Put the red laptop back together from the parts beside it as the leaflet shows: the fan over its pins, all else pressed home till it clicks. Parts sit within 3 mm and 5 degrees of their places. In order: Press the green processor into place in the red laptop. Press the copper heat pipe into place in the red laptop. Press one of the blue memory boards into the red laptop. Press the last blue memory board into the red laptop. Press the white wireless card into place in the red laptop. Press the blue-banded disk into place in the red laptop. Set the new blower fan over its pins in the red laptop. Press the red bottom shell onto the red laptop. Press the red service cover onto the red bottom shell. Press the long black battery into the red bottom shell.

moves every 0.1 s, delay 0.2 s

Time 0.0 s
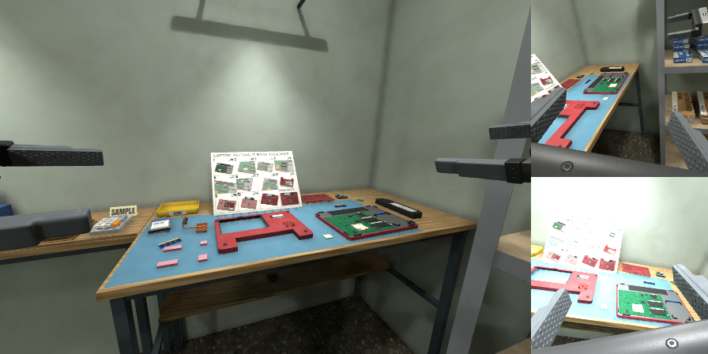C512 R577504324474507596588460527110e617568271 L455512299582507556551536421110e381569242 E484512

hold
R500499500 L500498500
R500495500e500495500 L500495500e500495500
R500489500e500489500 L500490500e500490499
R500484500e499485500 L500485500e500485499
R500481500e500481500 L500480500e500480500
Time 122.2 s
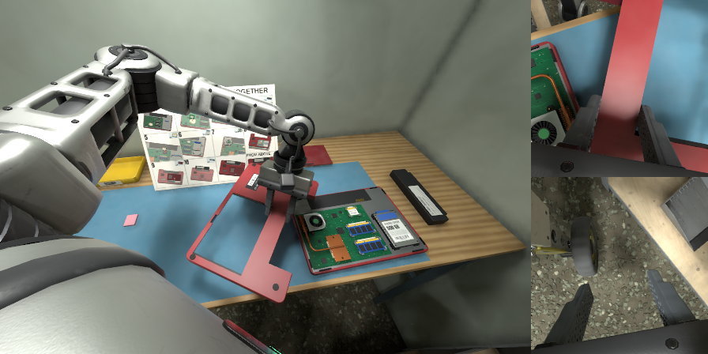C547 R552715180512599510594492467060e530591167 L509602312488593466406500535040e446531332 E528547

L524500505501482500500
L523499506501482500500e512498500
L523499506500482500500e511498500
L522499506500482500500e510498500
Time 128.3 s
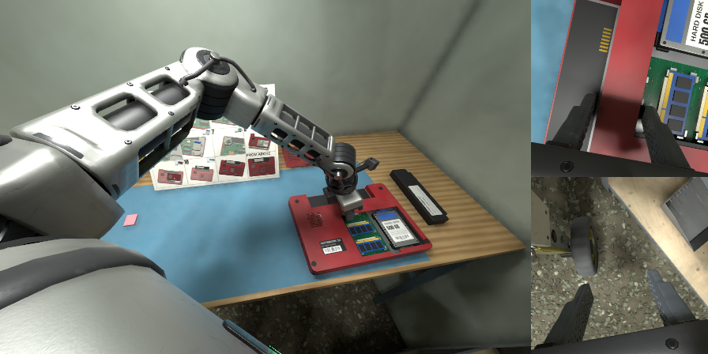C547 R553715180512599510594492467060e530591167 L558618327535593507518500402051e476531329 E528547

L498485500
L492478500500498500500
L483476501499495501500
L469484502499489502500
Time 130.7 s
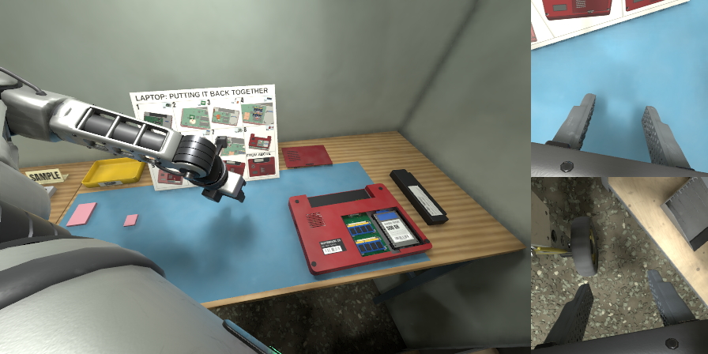C547 R552715180512599510594492467060e531591167 L477607331514594532592499461051e402530313 E528547

B500500475
L501500501 B500500466
B500500457
L501500500 B500500449
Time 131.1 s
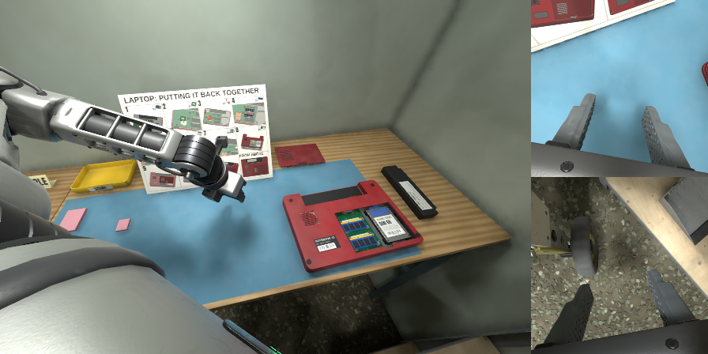C547 R552715180512599510594492467060e531591168 L477607331514594532592500461051e400530312 E528547

B500500442
R499500499 B500500435
B500500430
B500500425
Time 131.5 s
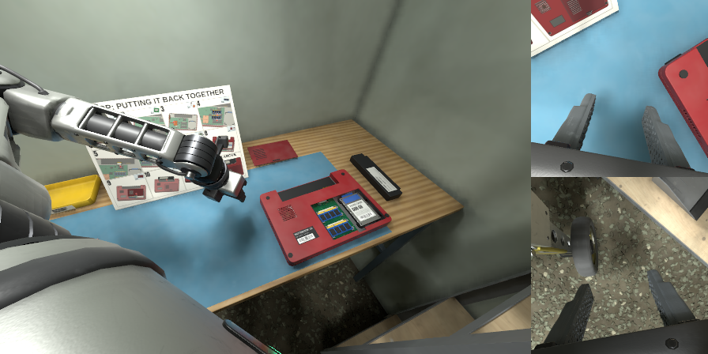C547 R552715180512599510594492467060e532591168 L477607331514594532592500461051e400530311 E528547

B500500422
L501500500 B500500421
B500500420
L500500500 B500500421
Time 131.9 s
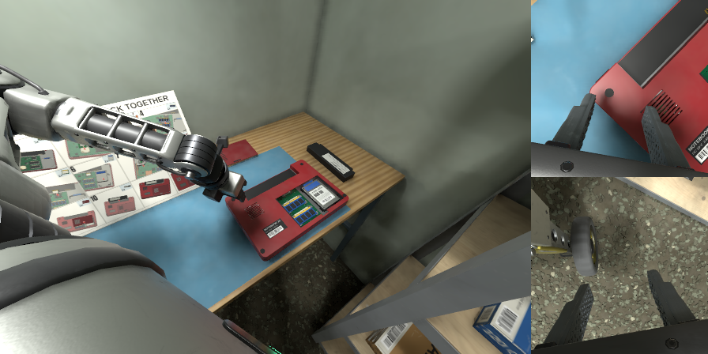C547 R552715179512599510594492467060e532591168 L477607331514594532592500461051e399530311 E528547

B500500423
B500500426
B500500431
B500500437
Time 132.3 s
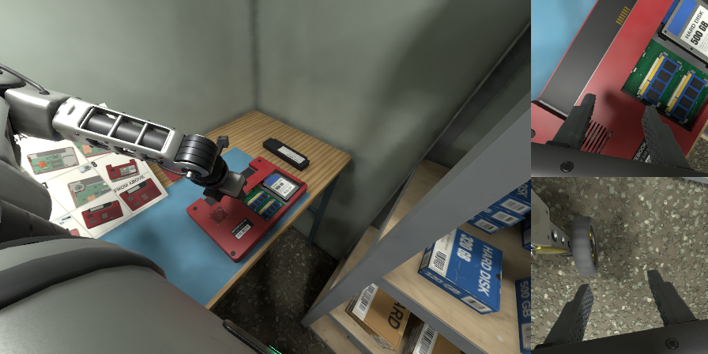C547 R552715180512599510594492467060e532591168 L477607331514594532592500461051e400530311 E528547

B500500443
B500500450
L499500500 B500500459
B500500469
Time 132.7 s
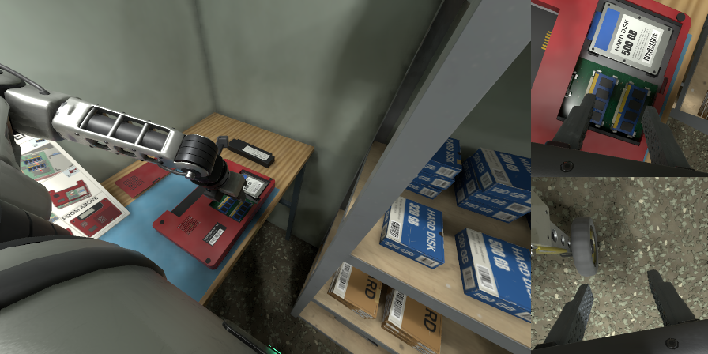C547 R552715180512599510594492467060e532591168 L477607331514594532592500461051e400530312 E528547

R501500501 B500500478
B500500488
L499500500
hold
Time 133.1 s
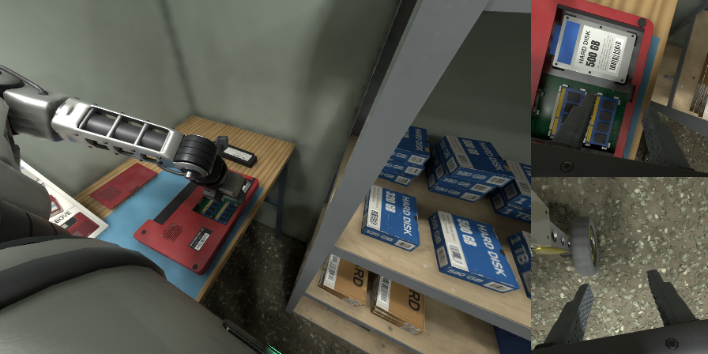C547 R552715180512599510594492467060e531591167 L477607331514594532592500461051e401530313 E528547

hold
hold
L493500502499496500500
L484500503498492500500
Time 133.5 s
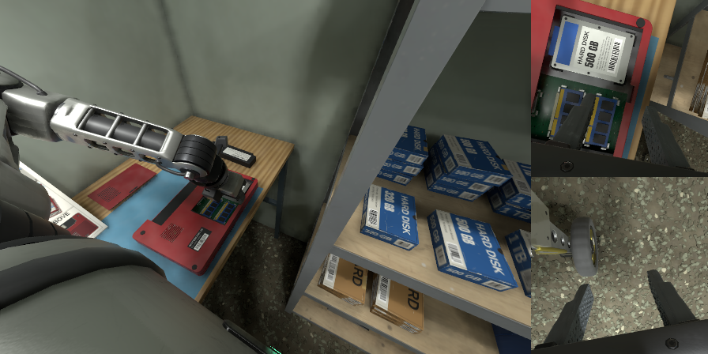C547 R552715180512599510594492467060e530591167 L477607331514594532592500461051e402530313 E528547

L475501505498488500500
L468501507497485500500
L464501508497483500500
L464501508497482501500
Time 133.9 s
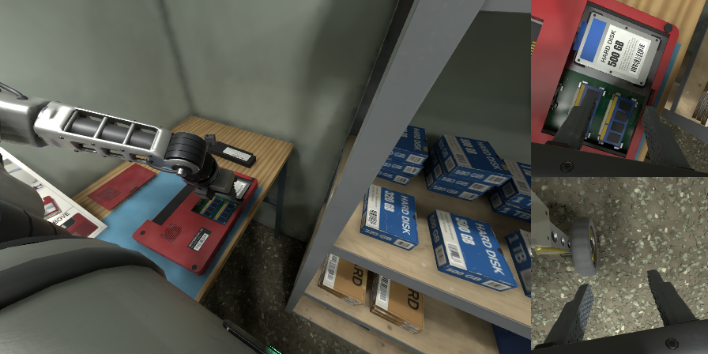C547 R552715180512599510594492467060e530591167 L469607333510595531597499474051e397531309 E528547

L464501508498482501500
L464501508498482501500
L464501507499482501500
L465501508499482501500
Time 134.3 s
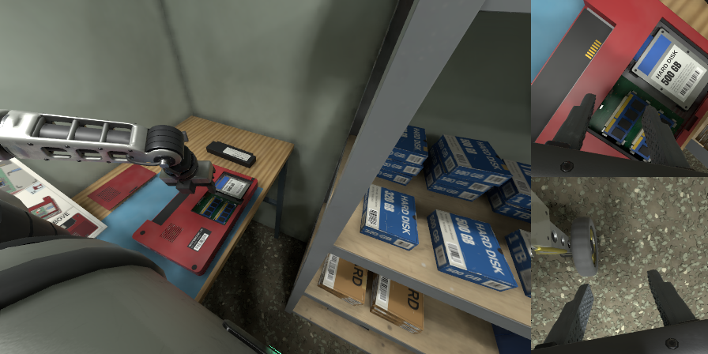C547 R552715180512599510594492467060e530591167 L453608337501596529600499501051e389532298 E528547

L465501508499483501500
L464501508499483501500e493504482
L464501507500482502500e493505483
L465501507501482502500
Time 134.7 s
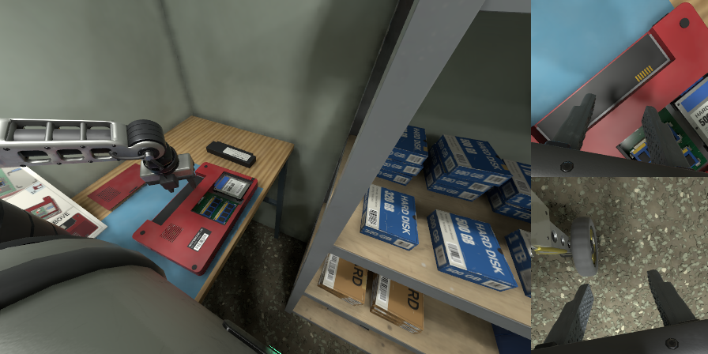C547 R552715180512599510594492467060e530591167 L437608340493596526596500527051e384533290 E528547

L465500508501482502500
L464500508501482502500
L464501508501483502500
L464501508502483502500
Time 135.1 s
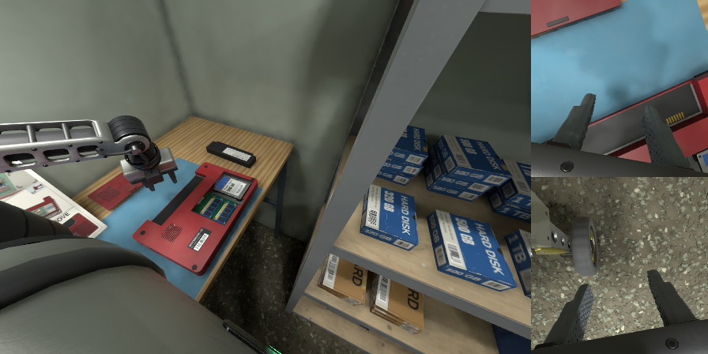C547 R552716180512599510594492467060e531591167 L421608343483596523585502552051e381534283 E528547

L464500507502482502500
L465500507503482502500e498505492
L465501508503483502500
L465502508503484502500
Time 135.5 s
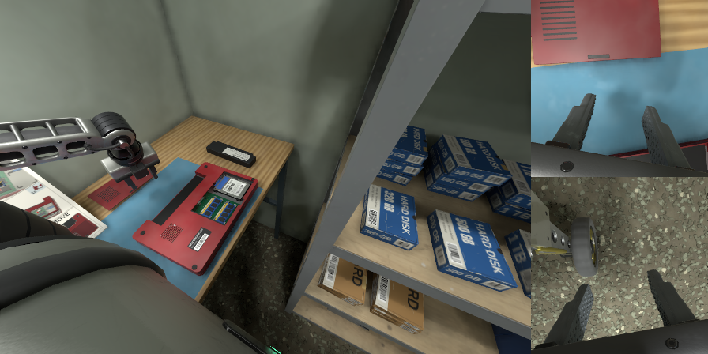C547 R552716180512599510594492467060e531591167 L406609347475595520568502573051e380534280 E528547

L467508507503486502500
L471514506502490502500
L483511504501495501500
hold
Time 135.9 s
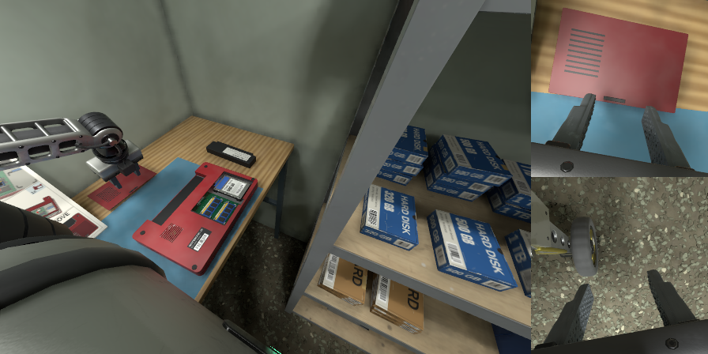C547 R552715180512599510594492467060e531591167 L391611350468593518550500587051e380535278 E528547

L500500500
hold
L500502500500500500490
L502512499
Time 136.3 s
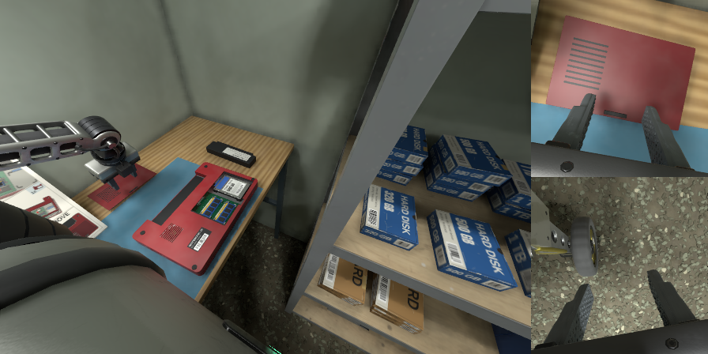C547 R552715180512599510594492467060e530591167 L388613351467593517547500588051e380535279 E528547

L503521498500501500500
L502520499
L501513500
L500506500
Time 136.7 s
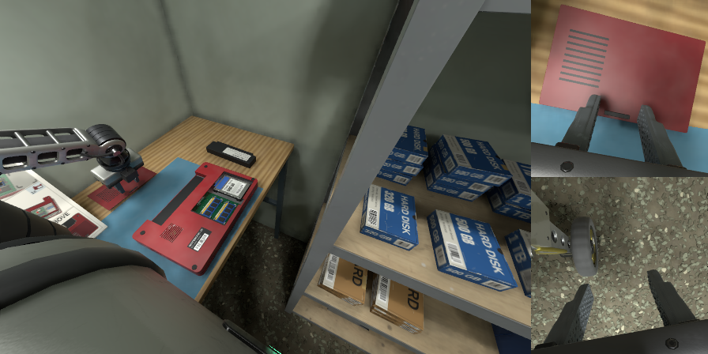C547 R552715180512599510594492467060e531591167 L389619350467593518548500588041e381535282 E528547

hold
hold
L500501500
hold
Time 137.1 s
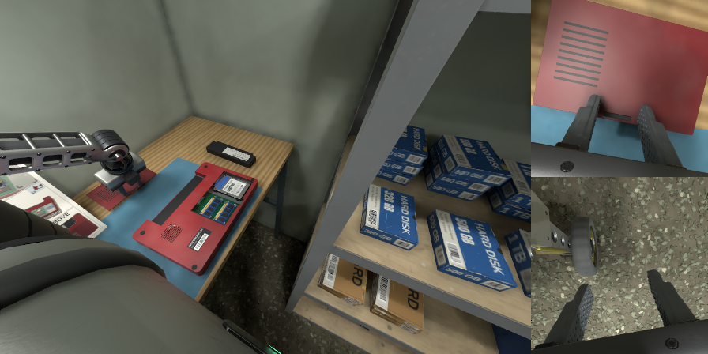C547 R552716180512599510594492467060e530591167 L389621350467593518548500588041e382534284 E528547

L500501500500500500491
hold
hold
hold
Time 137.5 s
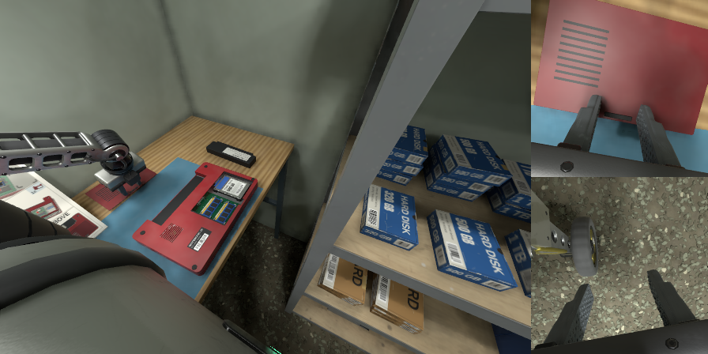C547 R552716180512599510594492467060e530591167 L389621350467593518548500588033e382534284 E528547

L500500500500500500495
hold
L500501500500500500490
L500501500500500500490
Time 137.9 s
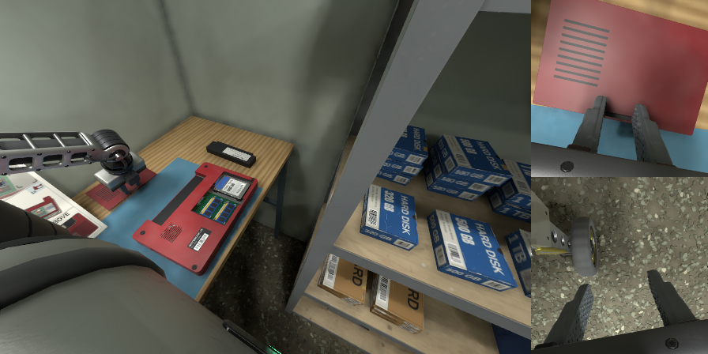C547 R552715180512599510594492467060e531591167 L389621350467593518548500588029e382534284 E528547

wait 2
L500498500
L500495500
L500489500
L500485500
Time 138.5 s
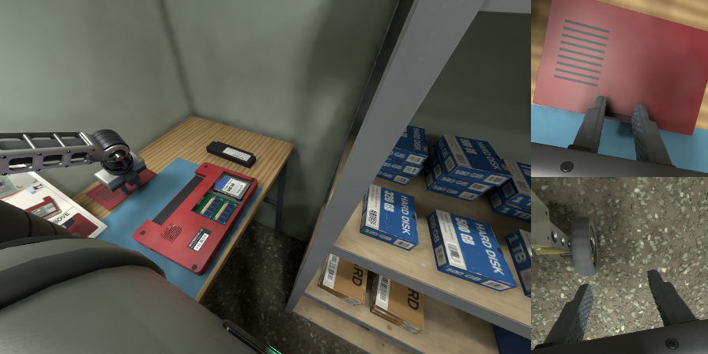C547 R552715180512599510594492467060e531591167 L389621350467593517548500588029e382534283 E528547

L500484500
L500484500
L500484501
L500485500
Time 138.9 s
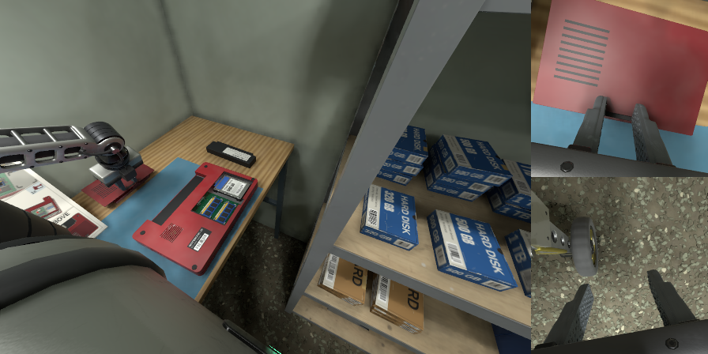C547 R552715180512599510594492467060e531591167 L389616350467593518548500588029e381534280 E528547

L500491500
L500497500
hold
hold
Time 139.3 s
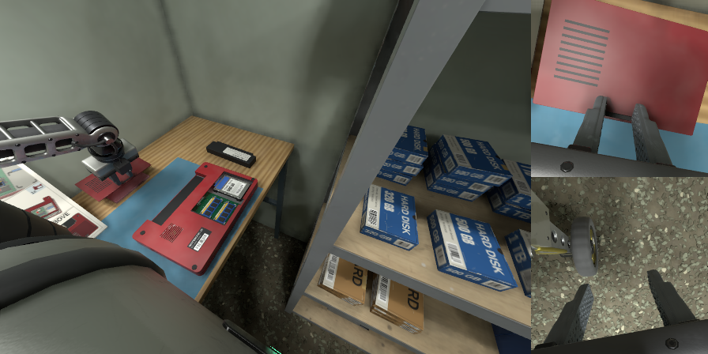C547 R552715180512599510594492467060e531591167 L389610350467593518548500588029e380534278 E528547

L501496500
L505494499
L517496497
L530498495500499499500
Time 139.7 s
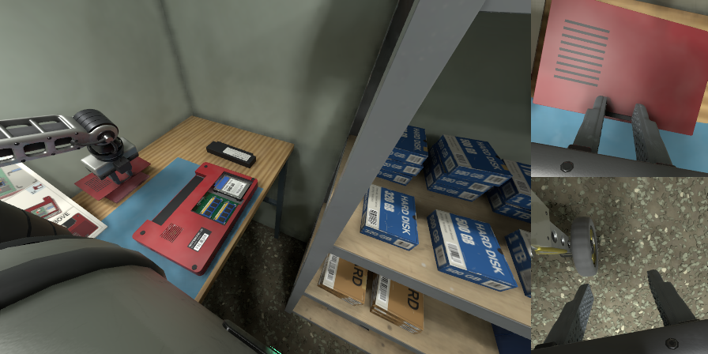C547 R552715180512599510594492467060e531591167 L390608350467593518548500588029e380534278 E528547

L536499495
L536500494499499499500
L536501494499499498500
L536501494499499498500
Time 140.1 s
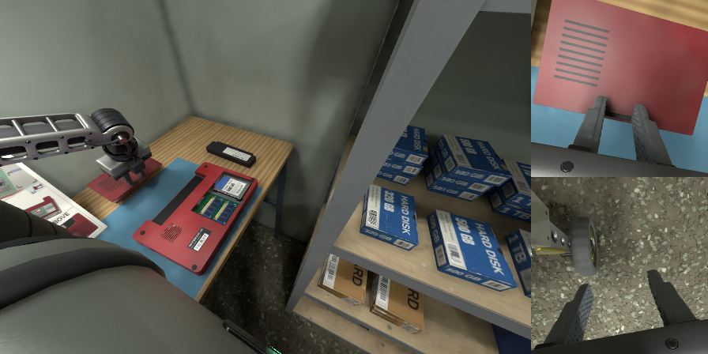C547 R552715180512599510594492467060e531591167 L400608348468593517547500588029e381534281 E528547

L536500494499499498500
L536500494
L536500494500499499500
L536500494500499499500
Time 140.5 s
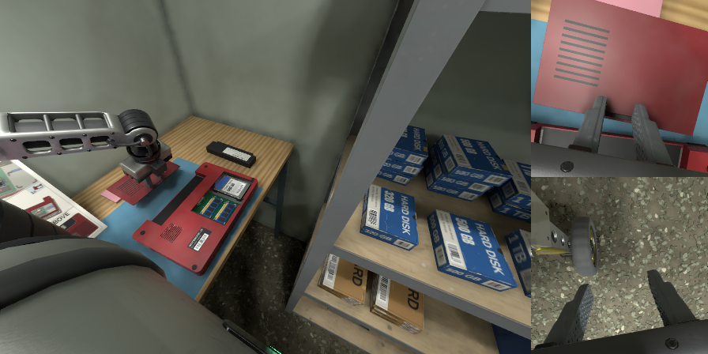C547 R552715180512599510594492467060e531591167 L418608345470594515546500589029e384533289 E528547

L536500494499499498500
L536500494499499498500
L536500494499499499500
L536500494499499499500e521496527
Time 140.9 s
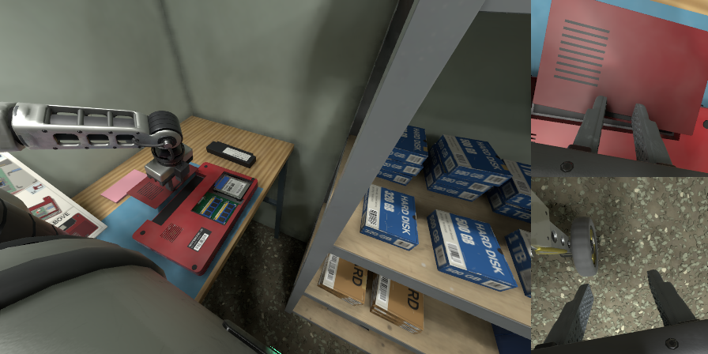C547 R552715180512599510594492467060e531591167 L434608343472595515544499590029e390532300 E528547

L536501494499499498500e523495527
L536500494500499498500e523497524
L536500494500499498500e526499522
L536500494e528498522
